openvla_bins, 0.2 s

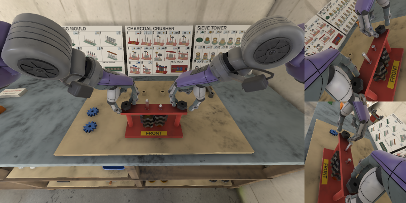R 101 10 353, 0 71 71, -86 -35 36, 39, tips 15 20 124, 24 74 126, 6 74 125, -10 41 65. L -86 11 351, 0 71 71, -64 54 -54, 40, tips 15 -19 124, 24 -74 125, 7 -74 125, -10 -40 66. Base. Head 0 45. Camera 407, 0 -71 -71

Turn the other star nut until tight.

128 128 128 128 80 79 104 128 128 128 128 128 128 128 128 128 128 128 128 129 128 128 127 79 78 107 128 128 128 128 128 128 128 128 128 128 128 128 128 128 128 128 128
